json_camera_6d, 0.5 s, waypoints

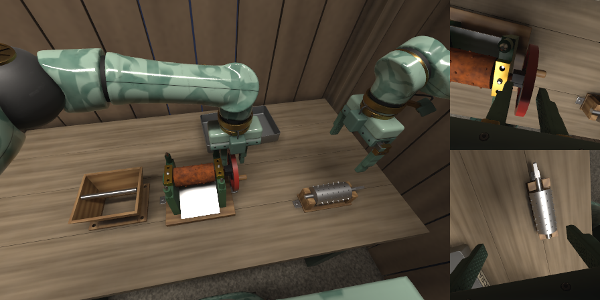R 304 -6 490, 0 62 78, 15 77 -62, 110. L 20 23 504, 0 63 78, 99 -13 10, 33. Base. Head -8 51. Camera 576, 0 -63 -78
{"right": {"position": [0.304, -0.006, 0.490], "rotation": [0.988, -0.121, 0.097, 0.155, 0.772, -0.617], "gripper": 0.110}, "left": {"position": [0.020, 0.023, 0.504], "rotation": [-0.161, -0.767, 0.621, 0.987, -0.127, 0.100], "gripper": 0.033}, "base": [0.000, 0.000, 0.000], "head": [-0.145, 0.892]}

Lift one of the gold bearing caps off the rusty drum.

{"right": {"position": [0.304, -0.006, 0.490], "rotation": [0.988, -0.121, 0.097, 0.155, 0.772, -0.617], "gripper": 0.110}, "left": {"position": [0.021, 0.033, 0.517], "rotation": [-0.168, -0.767, 0.619, 0.986, -0.133, 0.104], "gripper": 0.033}, "base": [0.000, 0.000, 0.000], "head": [-0.144, 0.891]}
